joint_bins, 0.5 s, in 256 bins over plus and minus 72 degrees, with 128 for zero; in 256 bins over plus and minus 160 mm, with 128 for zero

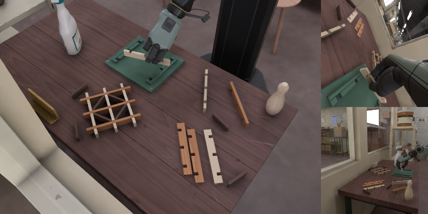R joints 12 -7 111 -5 -56 -31, 549 -121 82, 15 -42 -89, 98 21 6, 3, tips 20 44 148, 30 65 149, 8 65 149, -14 52 67. Torso joints 698. Base. Camera 1151 296 777, -50 -33 -80, -52 85 -2

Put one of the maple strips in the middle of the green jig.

122 129 123 97 121 171 0 128 128 129 128 128 128 128 128 128 128 128 128 128 128 128 128
